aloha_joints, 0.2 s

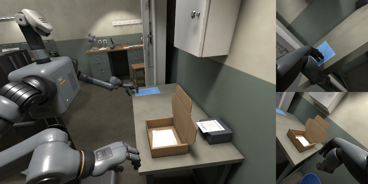R joints -40 53 40 138 84 -50 -15, 419 -398 189, 32 13 -94, 87 36 34, 28, tips 16 25 124, 26 69 125, 6 69 124, -15 70 121. L joints -31 57 -6 114 1 -21 55, 471 424 3, 34 2 -94, -94 -4 -34, 64, tips 17 -7 123, 27 -87 125, 6 -88 125, -13 -40 66. Torso joints 619. Base. Camera 470 -660 589, 4 88 -47, 99 -9 -8
[-0.535, 0.998, -0.109, 1.989, 0.010, -0.360, 0.963, 0.67, 0.017, -0.007, 0.123, 0.027, -0.087, 0.125, 0.006, -0.088, 0.125, -0.013, -0.040, 0.066, -0.703, 0.921, 0.693, 2.411, 1.460, -0.881, -0.257, 0.29, 0.016, 0.025, 0.124, 0.026, 0.069, 0.125, 0.006, 0.069, 0.124, -0.015, 0.070, 0.121, 0.619, 0.000, 0.000, 0.000]

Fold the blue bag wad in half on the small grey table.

[-0.584, 1.006, -0.086, 2.009, 0.009, -0.329, 0.957, 0.58, 0.017, -0.012, 0.123, 0.026, -0.083, 0.125, 0.006, -0.084, 0.125, -0.013, -0.040, 0.068, -0.703, 0.921, 0.693, 2.411, 1.459, -0.881, -0.257, 0.30, 0.016, 0.024, 0.124, 0.025, 0.069, 0.125, 0.006, 0.069, 0.124, -0.015, 0.070, 0.121, 0.619, 0.000, 0.000, 0.000]
